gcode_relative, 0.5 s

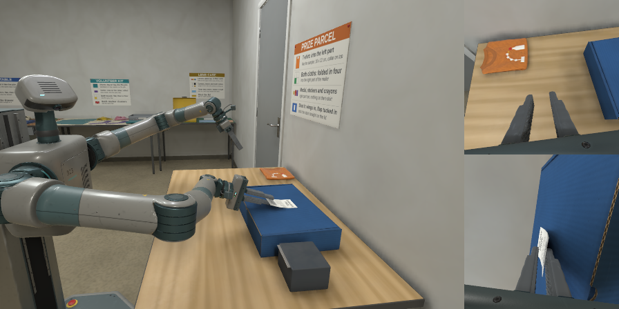R 827 5 864, 95 6 -30, -30 -2 -95, 13. L 765 411 990, 54 3 -84, 5 -100 0, 30. Base. Camera 557 -907 1302, 12 96 -26, 99 -13 1

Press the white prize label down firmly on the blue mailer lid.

T1 G91 G1 X-10.1 Y-0.5 Z-0.2
